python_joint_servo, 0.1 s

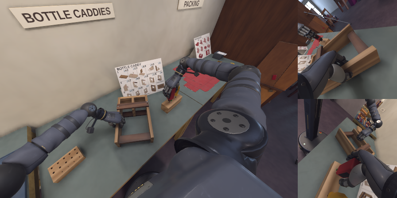R joints 66 84 -79 76 127 -84 -102, 401 -513 174, -3 -2 -100, 3 100 -2, 68, tips 15 5 124, 21 88 125, 4 89 125, -12 89 121, -27 88 109. L joints 67 6 -88 66 104 -62 -74, 477 -101 74, 5 -3 -100, 53 85 0, 13, tips 15 -32 124, 21 -59 125, 4 -60 126, -13 -60 121, -28 -60 109. Torso joints 761. Base. Head -40 47. Camera 111 -51 672, 52 -44 -73, -64 -76 0
right.servo_j([1.153, 1.461, -1.387, 1.322, 2.208, -1.466, -1.784])
right.gripper.move(0.068)
right.move_thumb(0.015, 0.005, 0.124)
right.move_index(0.021, 0.088, 0.125)
right.move_middle(0.004, 0.089, 0.125)
right.move_ring(-0.012, 0.089, 0.121)
right.move_little(-0.027, 0.088, 0.109)
left.servo_j([1.166, 0.111, -1.543, 1.150, 1.814, -1.090, -1.288])
left.gripper.move(0.013)
left.move_thumb(0.015, -0.032, 0.124)
left.move_index(0.021, -0.059, 0.125)
left.move_middle(0.004, -0.060, 0.126)
left.move_ring(-0.013, -0.060, 0.121)
left.move_little(-0.028, -0.060, 0.109)
torso.move(0.761)
base.move(0.000, 0.000, 0.000)
head.move(-0.701, 0.820)

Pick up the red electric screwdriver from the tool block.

right.servo_j([1.133, 1.453, -1.395, 1.306, 2.221, -1.446, -1.789])
right.move_index(0.021, 0.089, 0.125)
right.move_little(-0.027, 0.091, 0.109)
left.servo_j([1.166, 0.111, -1.543, 1.150, 1.814, -1.089, -1.284])
left.gripper.move(0.000)
left.move_thumb(0.017, -0.051, 0.118)
left.move_index(0.020, -0.050, 0.122)
left.move_middle(0.004, -0.056, 0.124)
left.move_ring(-0.012, -0.059, 0.121)
left.move_little(-0.028, -0.058, 0.109)
